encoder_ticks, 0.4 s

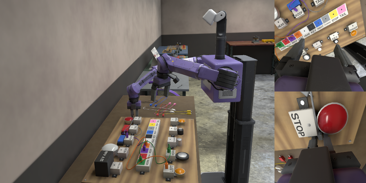R joints 92 2 55 47 -40 -80 -22, 620 -54 31, 0 0 -100, 99 -11 0, 23. L joints 130 68 66 113 -37 -104 27, 465 267 286, 13 -16 -98, -75 -66 1, 94. Torso joints 745. Base. Camera 575 1673 749, 1 -96 -29, -100 0 -4
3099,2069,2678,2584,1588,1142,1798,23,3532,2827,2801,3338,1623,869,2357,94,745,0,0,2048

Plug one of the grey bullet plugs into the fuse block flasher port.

3101,2069,2678,2585,1589,1142,1799,0,3533,2827,2801,3338,1623,869,2357,94,745,0,0,2048
